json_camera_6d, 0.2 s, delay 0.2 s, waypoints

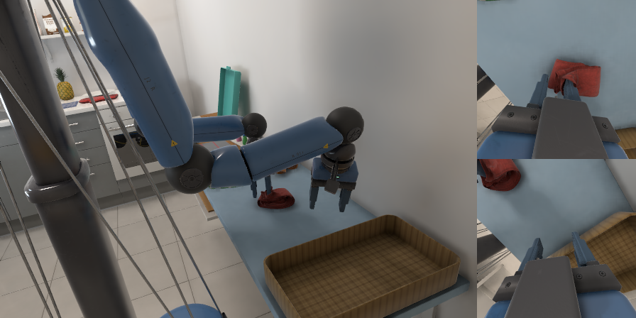R 218 109 767, 2 79 61, 99 8 -13, 60. L 75 106 995, 13 91 39, 98 -7 -17, 34. Base. Camera 540, -11 -91 -40
{"right": {"position": [0.218, 0.109, 0.767], "rotation": [0.155, -0.603, 0.782, 0.988, 0.080, -0.134], "gripper": 0.060}, "left": {"position": [0.075, 0.106, 0.995], "rotation": [0.131, -0.411, 0.902, 0.982, -0.069, -0.174], "gripper": 0.034}, "base": [0.000, 0.000, 0.000]}

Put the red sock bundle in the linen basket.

{"right": {"position": [0.212, 0.107, 0.776], "rotation": [0.213, -0.600, 0.771, 0.976, 0.102, -0.191], "gripper": 0.063}, "left": {"position": [0.036, 0.084, 0.998], "rotation": [0.131, -0.408, 0.904, 0.976, -0.107, -0.190], "gripper": 0.037}, "base": [0.000, 0.000, 0.001]}
